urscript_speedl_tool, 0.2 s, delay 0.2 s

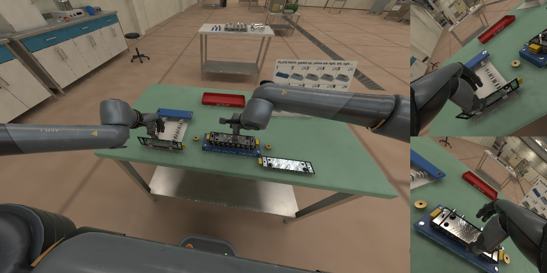R 127 440 406, -7 100 3, 13 -2 99, 68, tips 17 4 124, 27 89 125, 6 89 125, -16 89 121. L -203 440 400, 7 100 -1, -17 0 -98, 30, tips 17 -23 124, 26 -70 125, 6 -70 125, -15 -71 121. Base. Camera 543, 0 75 66, 100 0 0

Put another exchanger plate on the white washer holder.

speedl(in_tool([-0.008, -0.005, 0.059, 0.00, 0.00, 0.00]), a=5) # right
rq_move(96) # right
set_thumb([0.000, 0.042, 0.000]) # right
set_index([0.000, -0.016, 0.000]) # right
set_middle([0.000, -0.007, 0.000]) # right
set_ring([0.002, -0.008, 0.000]) # right
speedl(in_tool([0.000, 0.000, 0.000, 0.00, 0.00, 0.00]), a=5) # left
rq_move(175) # left
set_thumb([0.000, 0.000, 0.000]) # left
set_index([0.000, 0.000, 0.000]) # left
set_middle([0.000, 0.000, 0.000]) # left
set_ring([0.000, 0.000, 0.000]) # left
set_base([0.000, 0.000, 0.00])
